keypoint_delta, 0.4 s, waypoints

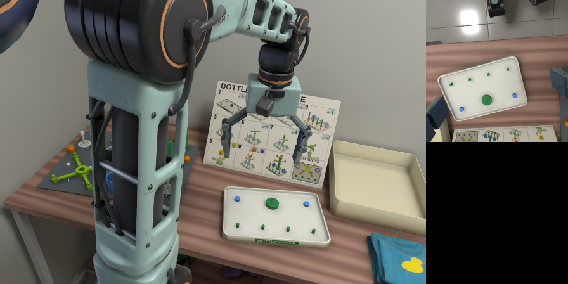R 128 430 571, 0 100 0, -100 0 6, 138. Base. Camera 747, 3 57 82, 100 -5 0

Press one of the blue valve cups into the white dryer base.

R500500501499500499499501499 B577556440
